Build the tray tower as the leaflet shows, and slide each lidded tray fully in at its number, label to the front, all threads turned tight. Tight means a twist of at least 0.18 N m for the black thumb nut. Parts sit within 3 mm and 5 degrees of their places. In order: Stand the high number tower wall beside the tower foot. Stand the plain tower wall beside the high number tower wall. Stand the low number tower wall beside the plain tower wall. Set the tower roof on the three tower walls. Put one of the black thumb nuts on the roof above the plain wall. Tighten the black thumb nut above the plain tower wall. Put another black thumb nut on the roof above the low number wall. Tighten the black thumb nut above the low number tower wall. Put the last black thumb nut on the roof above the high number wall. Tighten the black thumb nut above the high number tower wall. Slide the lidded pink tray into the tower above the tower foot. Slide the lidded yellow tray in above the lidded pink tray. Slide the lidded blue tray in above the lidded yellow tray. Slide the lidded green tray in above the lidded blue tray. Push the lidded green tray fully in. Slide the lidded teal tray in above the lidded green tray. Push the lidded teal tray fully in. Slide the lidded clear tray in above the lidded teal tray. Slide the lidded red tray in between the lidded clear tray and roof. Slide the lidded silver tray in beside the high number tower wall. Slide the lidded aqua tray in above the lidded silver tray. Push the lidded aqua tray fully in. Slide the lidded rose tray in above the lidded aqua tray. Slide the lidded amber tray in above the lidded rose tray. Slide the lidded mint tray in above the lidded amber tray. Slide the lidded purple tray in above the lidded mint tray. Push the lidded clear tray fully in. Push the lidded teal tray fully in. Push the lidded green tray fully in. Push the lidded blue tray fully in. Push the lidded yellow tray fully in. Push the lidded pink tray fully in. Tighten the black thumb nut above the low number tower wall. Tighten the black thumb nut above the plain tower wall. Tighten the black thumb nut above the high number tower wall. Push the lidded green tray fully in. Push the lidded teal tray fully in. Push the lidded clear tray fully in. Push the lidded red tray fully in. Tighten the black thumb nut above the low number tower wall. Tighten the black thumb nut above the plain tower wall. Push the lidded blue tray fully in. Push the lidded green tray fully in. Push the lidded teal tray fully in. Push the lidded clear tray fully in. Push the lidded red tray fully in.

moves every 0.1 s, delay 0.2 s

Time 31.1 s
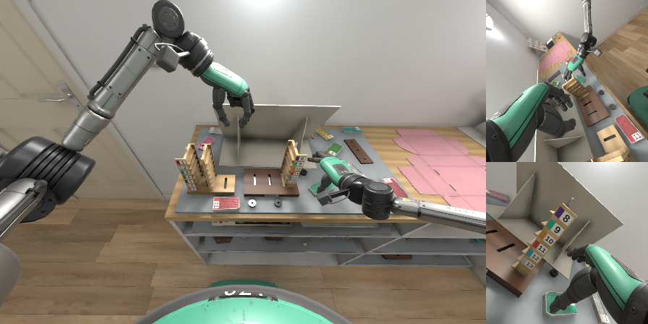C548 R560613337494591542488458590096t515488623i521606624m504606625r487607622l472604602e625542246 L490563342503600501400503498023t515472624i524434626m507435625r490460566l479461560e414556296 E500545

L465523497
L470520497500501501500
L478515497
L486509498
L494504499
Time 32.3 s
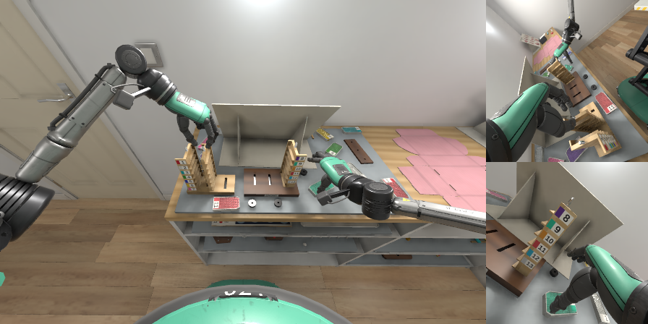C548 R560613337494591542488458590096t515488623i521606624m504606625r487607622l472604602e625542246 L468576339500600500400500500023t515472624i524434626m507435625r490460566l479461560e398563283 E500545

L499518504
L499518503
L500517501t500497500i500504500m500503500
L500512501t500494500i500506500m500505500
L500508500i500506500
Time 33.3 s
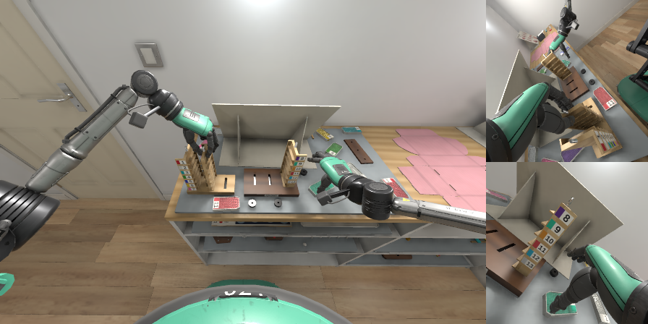C548 R560613337494591542488458590096t515488623i521606624m504606625r487607622l472604602e625542246 L468588341500600500400500500008t515465625i524443626m507442625r490460566l479461560e399567281 E500545

Lt501495498i499504499m500501499
L500498500t501488496i498506498m499503498r500499498l500500498
L500494500t502482495i498507498m499504497r500500497l501500497
L500487500t502483495i498508497m499506497
L500482500r500500497l501499497
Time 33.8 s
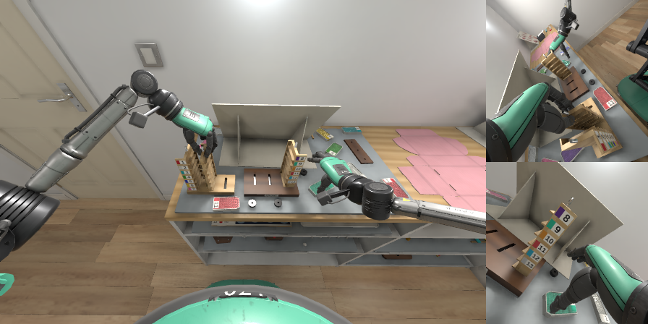C548 R560613337494591542488458590096t515488623i521606624m504606625r487607622l472604602e625542246 L468588341500600500400500500005t515465625i524446626m507445625r490460565l479461559e399566281 E500545

L500482499i498509496m500507496r500500497
L500486500l500500498
L500493500r500500497l500500498
hold
Lm499507497r500499497l500499498
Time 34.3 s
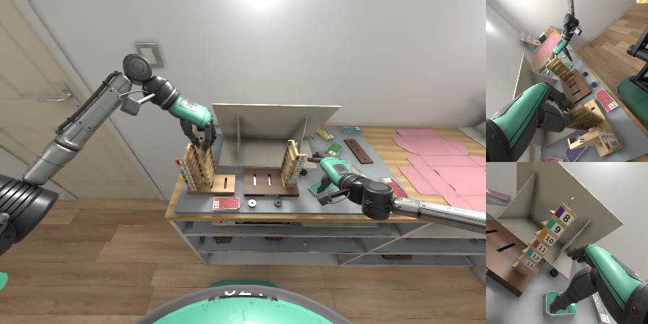C548 R560613337494591542488458590096t515488623i521606624m504606625r487607622l472604602e625542246 L468580341500600500400500500003t515463625i524446626m507444625r490460561l479461555e399564283 E500545

hold
L500498500
L503495500500500499500r499499498l500499498
L506490501499500498500
L512482502498501496500
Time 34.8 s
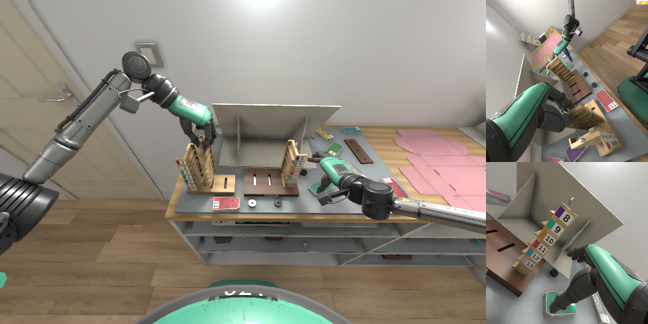C548 R560613337494591542488458590096t515488623i521606624m504606625r487607622l472604602e625542246 L468580341500600500400500500003t514463625i524446626m507444625r490459558l479460553e399564283 E500545

L519476504498501494500i498508497r500498499
L525473505498500493500
L530473505498500492500e517492516
L535479506498501492500
L537488507497501492500
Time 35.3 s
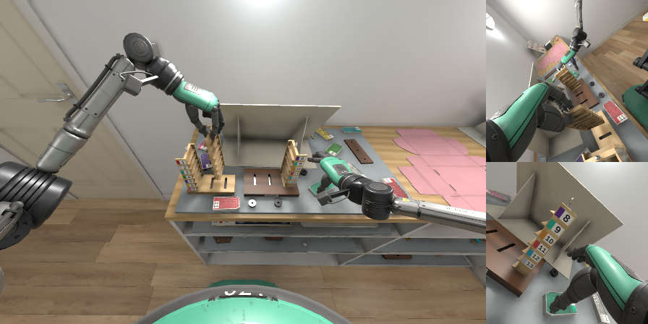C548 R560613337494591542488458590096t515488623i521606624m504606625r487607622l472604602e625542246 L476570343509600497400509501003t514463625i524446626m507444625r490457556l478459551e405562288 E500545

L538500507497500491500
L537512507498500491500
L533523507498500491500
L529528506498500491500
L524530504498501492500
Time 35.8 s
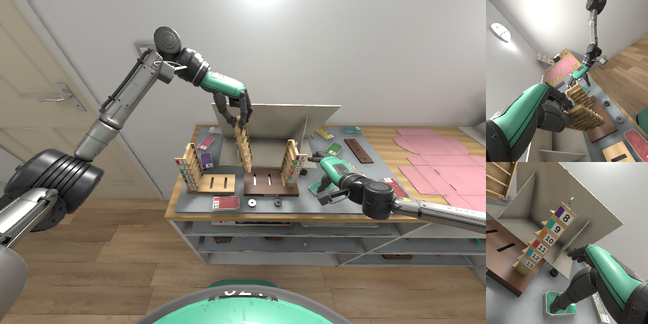C548 R560613337494591542488458590096t515488623i521606624m504606625r487607622l472604602e625541245 L497566346524597492403524501003t514463625i524446626m507444625r490457556l478459551e417562294 E500545

L519528503498501493500
L513521503499500495500
L508513502
L503506500500500499500
L500501500500500499500
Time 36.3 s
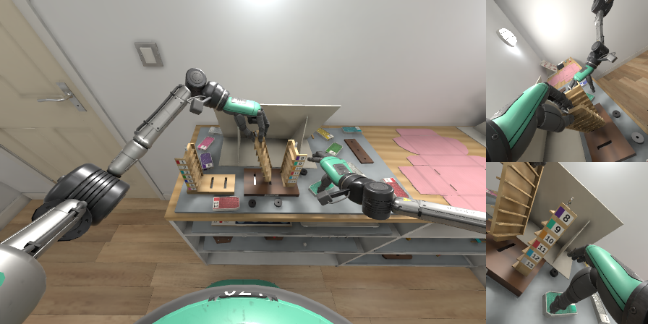C548 R560613337494591542488458590096t515488623i521606624m504606625r487607622l472604602e625541245 L509581349536592488407536501003t514463625i524446626m507444625r490457556l478459551e425571293 E500545

hold
hold
L501501499499498500500
L502503498499496499500
L502505498499495499500
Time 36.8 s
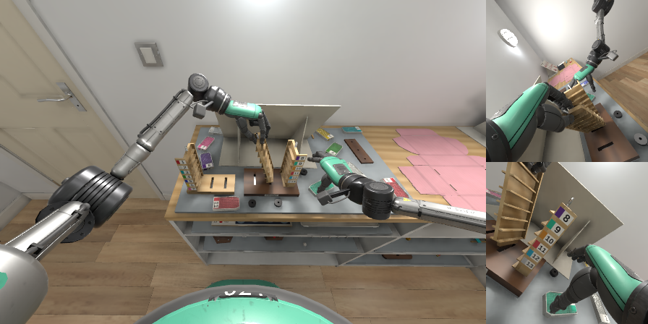C548 R560613337494591542488458590096t515488623i521606624m504606625r487607622l472604602e625541246 L510582349537592488407538500003t514463625i524446626m507444625r490457556l478459551e425572292 E500545

L501504499499495500500
L499503499499496501500
L497502500500498502500
L496501500500500503500
L497500501500500504500
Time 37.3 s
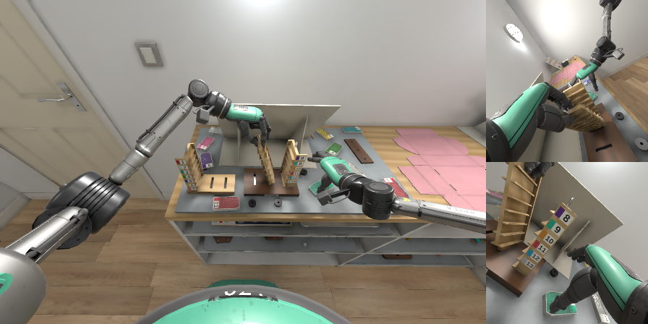C548 R560613337494591542488458590096t515488623i521606624m504606625r487607622l472604602e625541246 L511584348538592489408537492003t514463625i524446626m507444625r490457556l478459551e424574290 E500545

L504499503500500506500
L512498504500500509500
L517497504500500510500m499508496
L519497504500500511500
L520497502501500511500
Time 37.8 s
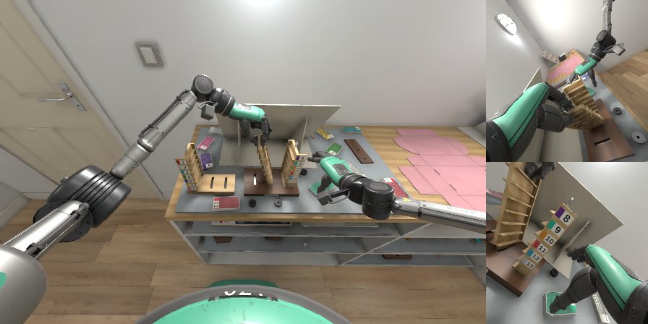C548 R560613337494591542488458590096t515488623i521606624m504606625r487607622l472604602e625542246 L512585350529595489404528492003t514463625i524446626m507444625r490457556l478459551e426570293 E500545

L520497500501500511500
L518498499500500510500
L514499499500500508500
L508499500
hold
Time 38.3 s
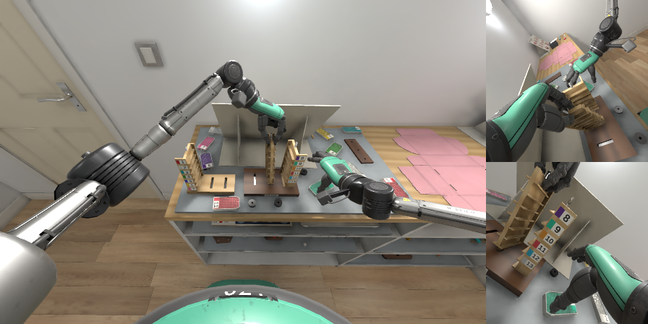C548 R560613337494591542488458590096t515488623i521606624m504606625r487607622l472604602e625541246 L521584350509599489401508492003t514463625i524446626m506444625r490457556l478459551e437562299 E500545

hold
hold
L500500497502500500500
L502500493504500501500e493500499
L503501489506500502500e489502498
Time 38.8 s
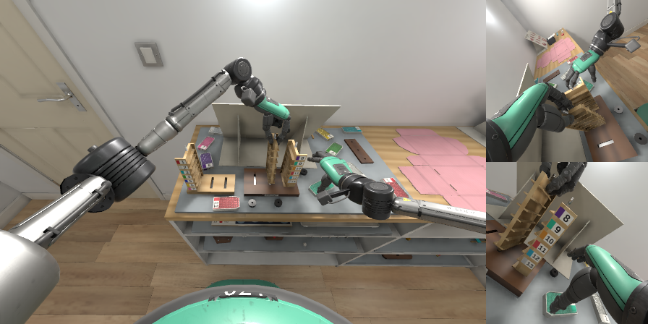C548 R560613337494591542488458590096t515488623i521606624m504606625r487607622l472604602e625541246 L523584350506599489400505492003t514463625i524446626m506444625r490457556l478459551e439560300 E500545

L502502486508500502500
L501504486508500501500
L501503490506500500500
L501504494503501500500
L500504497t502489496i498506498m500506497
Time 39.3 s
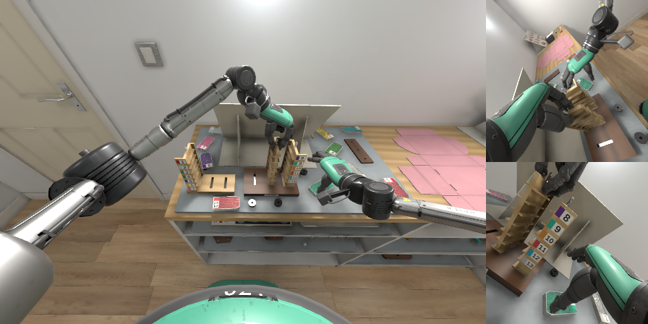C548 R560613337494591542488458590096t515488623i521606624m504606625r487607622l472604602e625541246 L524585345503600502400503493003t514463625i524446626m506444625r490457556l478459551e434563299 E500545

Lt501496499i499502499m500502499
Lt500501500i500499500m500499500
Lt500501500i500499500
Lt500502500i500498500m500498500
Lt500502500i500498500m500498500
Lt500505500i500493500m500494500r500501501l500501501
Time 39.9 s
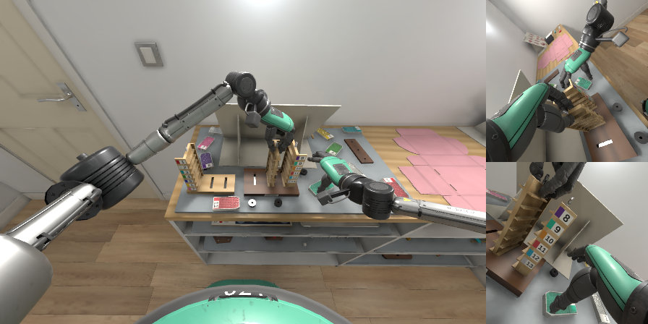C548 R560613337494591542488458590096t515488623i521606624m504606625r487607622l472604602e625541246 L524587344503600504400503494006t514465625i524444626m507443626r490457556l478459551e433563298 E500545

Lt501506500i500491500m500493500r500501502l501502503
Lr500502506l500502505
Lr500501504
Lr500503504l500500502
Lr500502503l500499503
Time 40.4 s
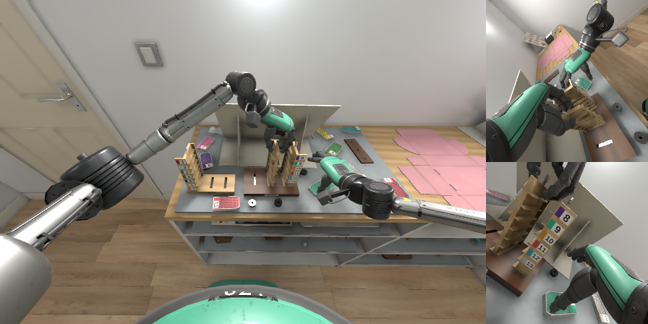C548 R560613337494591542488458590096t515488623i521606624m504606625r487607622l472604602e625541246 L524587344503600503400503494020t515471625i524436626m507436626r490458558l479461554e433563298 E500545

Lr500501503
Lr500500502
Lr500500502l501500501
Lr500500502
hold
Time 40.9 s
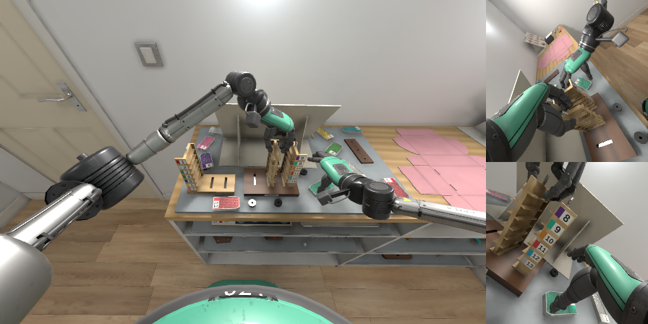C548 R560613337494591542488458590096t515488623i521606624m504606625r487607622l472604602e625541246 L524587344503600503400503494022t515472625i524434626m507435626r490461565l478460558e433563298 E500545

Lr500499501l500501501
hold
L500498500
L500495500
L500490500
L500485499
L500481499
L500480500
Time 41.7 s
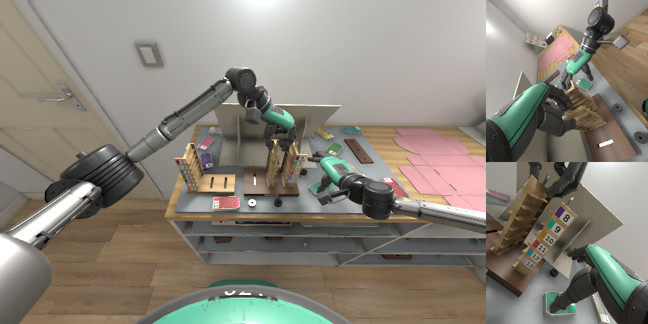C548 R560613337494591542488458590096t515488623i521606624m504606625r487607622l472604602e625541245 L524584344503600503400503494022t515472625i524434626m507435626r490460566l478461559e433563299 E500545

L500483500
L500489500
L499495500
hold
hold
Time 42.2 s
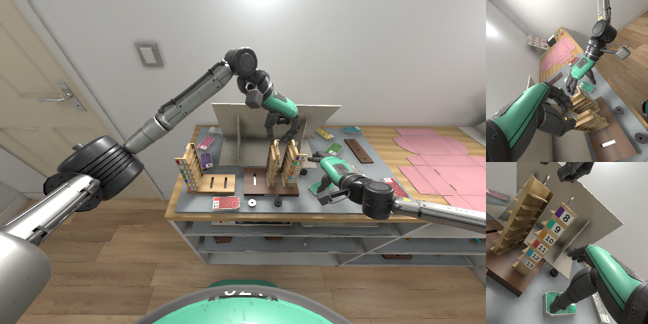C548 R560613337494591542488458590096t515488623i521606624m504606625r487607622l472604602e625541246 L524576344503600503400503494022t515472625i524434626m507435626r490460566l478461559e434559300 E500545

hold
L496496500
L492491500
L484483500
L477476500
L470471500500501501500
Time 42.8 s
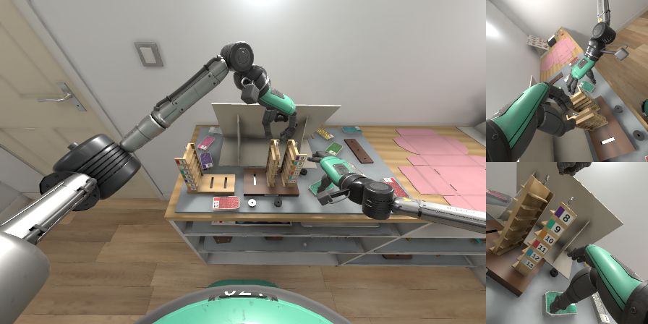C548 R560613337494591542488458590096t515488623i521606624m504606625r487607622l472604602e625541245 L522573344503600503400503494022t515472625i524434626m507435626r490460566l478461559e433558300 E500545

L466469500499502501500m500499500
L463472500
L461478499499501501500
L458487498499501501500
L456495497499501501500e471499489
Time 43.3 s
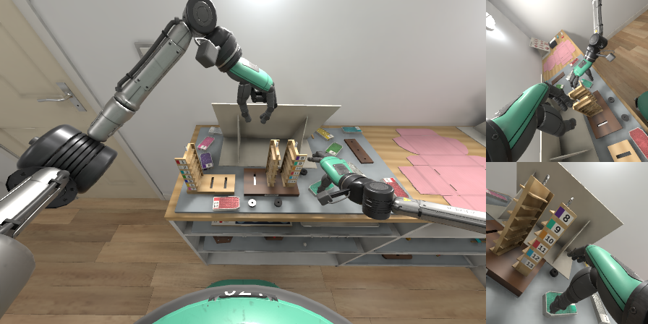C548 R560613337494591542488458590096t515488623i521606624m504606625r487607622l472604602e625541246 L502557344503600503400503496023t515472625i524434626m507434626r490460566l478461559e422552299 E500545

L456506496499502501500
L457514495
L458520496499501501500
L459522496499501501500
L460524496499501501500
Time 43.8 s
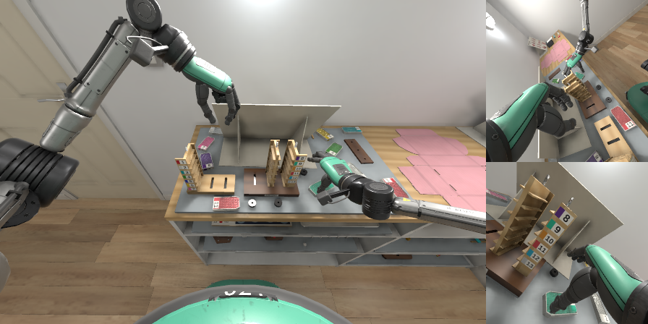C548 R560613337494591542488458590096t515488623i521606624m504606625r487607622l472604602e625542246 L481560342502600502400502498023t515472625i524434626m507434626r490460566l478461559e409555293 E500545

L461525496499501501500
L465524496499501501500
L470520496499501501500
L479515497499501501500
L487509499
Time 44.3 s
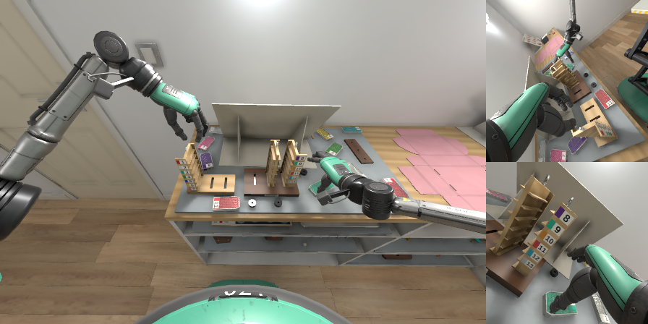C548 R560613337494591542488458590096t515488623i521606624m504606625r487607622l472604602e625542246 L460573340501600501400501499023t515472625i524434626m507434626r490460566l478461559e396560281 E500545

L494504500
hold
hold
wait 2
L499503501
L499508503
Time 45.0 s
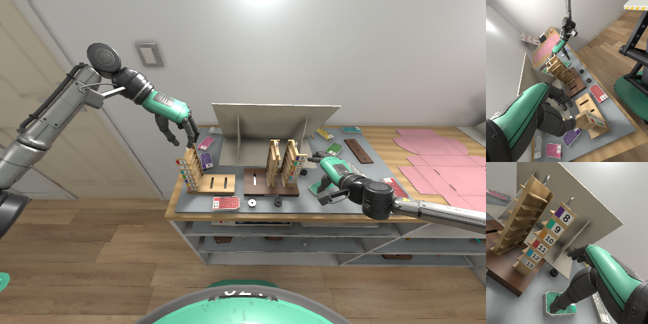C548 R560613337494591542488458590096t515488623i521606624m504606625r487607622l472604602e625542246 L455576339500600500400500500023t515472625i524434626m507434626r490460566l478461559e392561277 E500545

L499514505
L499518506
L500519504
L500517501t500496500i499505500m500504500
L500512500t500494500i499507500m500506500
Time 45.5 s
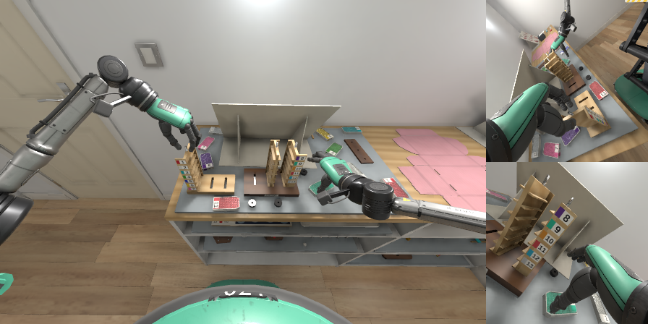C548 R560613337494591542488458590096t515488623i521606624m504606625r487607622l472604602e625542246 L455583341500600500400500500023t515472625i524434626m507434626r490460566l478461559e393563277 E500545

L500507499t500494500i500507500
L500503500t500494499i500507499m500506499
L500501500t500494500i500507500m500506500
Lt500495500i500506500m500506500
Lt500501500i500501500m500505500
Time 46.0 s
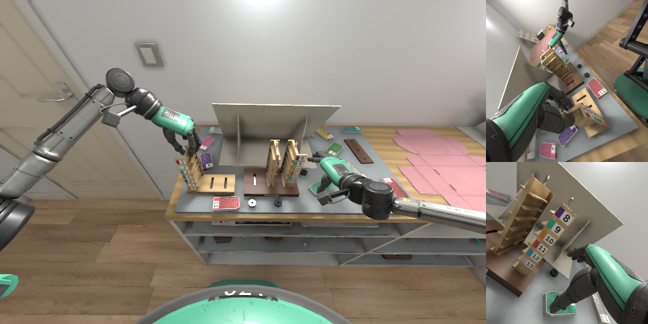C548 R560613337494591542488458590096t515488623i521606624m504606625r487607622l472604602e625542246 L455588341500600500400500500008t515465624i524443626m507441625r490460566l478461559e393565276 E500545

Lt500495498i499504498m499502499
Lt501489496i499506497m499503497r500500498l501500498
L500498500t502483494i498508497m499504497r500500497
L500494500m500506497l501499497
L500487500r500500497e499493503
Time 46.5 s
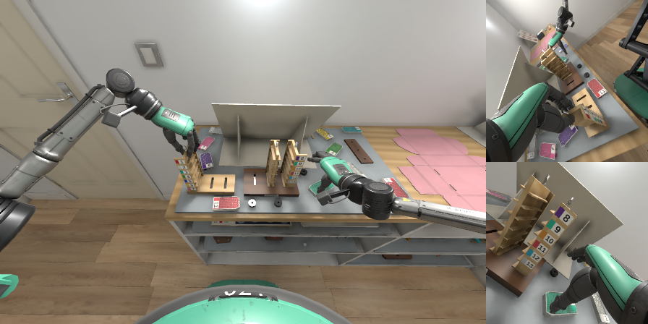C548 R560613337494591542488458590096t515488623i521606624m504606625r487607622l472604602e625542246 L455588341500600500400500500004t515464624i524446626m506444625r490460564l479461558e393565276 E500545

L500481500r500500497l501500498e499491505
L500482499r500500497l500500498
L500486499r500500497l500500498
L500492500
Lr500499497l500499498
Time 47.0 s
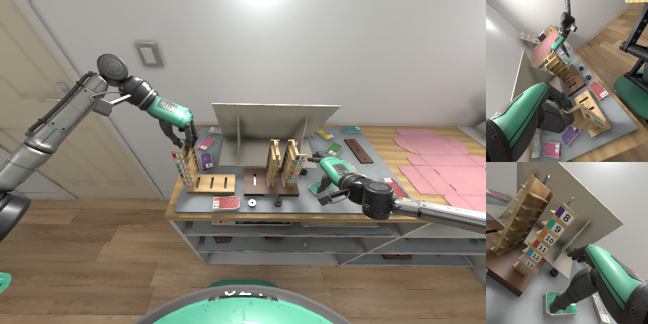C548 R560613337494591542488458590096t515488623i521606624m504606625r487607622l472604602e625542246 L455580341500600500400500500003t515463624i524445626m507444625r490460560l479460555e393561278 E500545

hold
hold
L503495500499500499500r499499499l500499498
L506490501499501498500
L512482503499501496500
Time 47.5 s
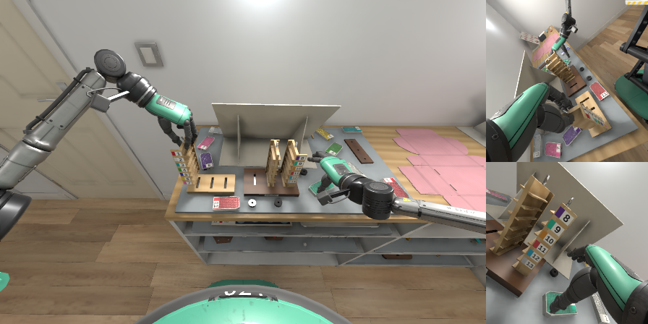C548 R560613337494591542488458590096t515488623i521606624m504606625r487607622l472604602e625541246 L455579341500600500400500500003t515463624i524445626m507444625r491459558l479459552e393561278 E500545

L518476504498500494500r500499499
L524472505498500493500
L529473505498500492500
L534479506498501491500
L536488507497501491500
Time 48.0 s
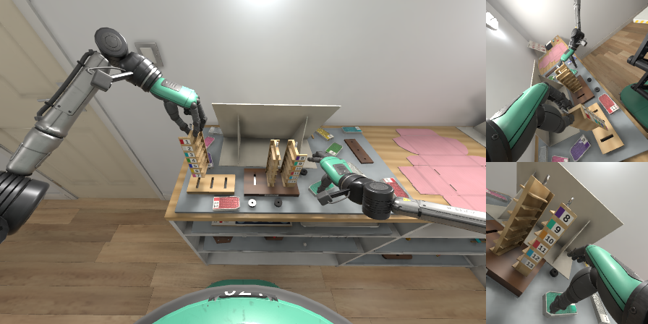C548 R560613337494591542488458590096t515488623i521606624m504606625r487607622l472604602e625542246 L465568343510599497400510501003t515463624i524445626m507444625r490458556l478459551e398560284 E500545

L537501508497500492500
L536512507498500492500
L532522506498500491500
L528528506498500491500
L523531505498500492500
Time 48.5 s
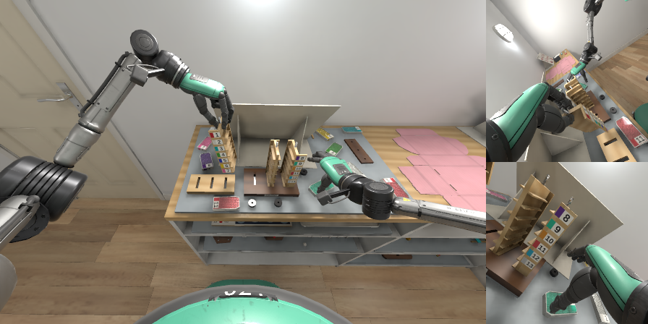C548 R560613337494591542488458590096t515488623i521606624m504606625r487607622l472604602e625541246 L486569347527596491404527501003t515463624i524445626m507444625r490458556l478459551e411564291 E500545

L519528504498501493500
L513521502498500495500e506509498
L507513501499500497500
L503506500
hold
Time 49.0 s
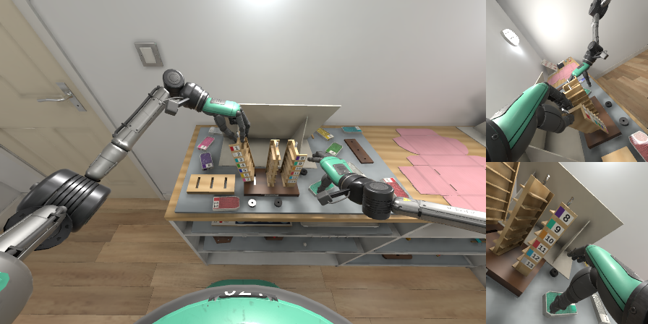C548 R560613337494591542488458590096t515488623i521606624m504606625r487607622l472604602e625541245 L495581349536592488407537500003t515463624i524445626m507444625r490458556l478459551e416570290 E500545

hold
hold
hold
L500500500499498498500
L501502499498497495500
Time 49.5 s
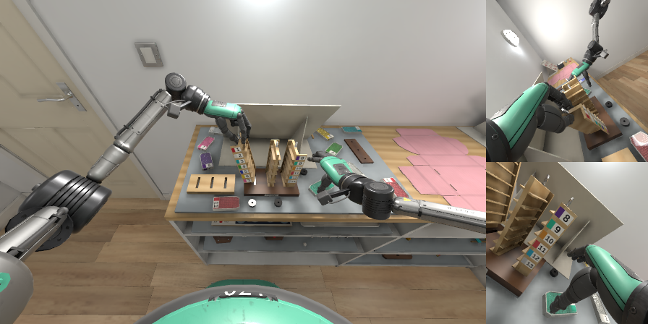C548 R560613337494591542488458590096t515488623i521606624m504606625r487607622l472604602e625541245 L496582349537592488407537500003t515463624i524445626m507444625r490458556l478459551e416571289 E500545

L501504498498496494500
L501505498498496496500
L499503499
L496502500499499501500
L496501500499500503500
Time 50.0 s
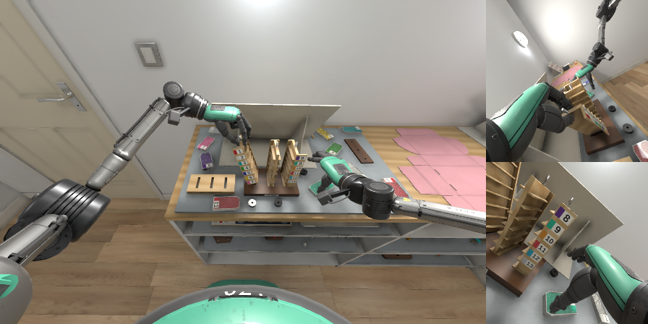C548 R560613337494591542488458590096t515488623i521606624m504606625r487607622l472604602e625541245 L496584348544589487410544494003t515463624i524445626m507444625r490458556l478459551e415574286 E500545

L498500501500500504500
L504498503500500506500
L511497504500500509500
L517497505500500510500
L519497504500500511500
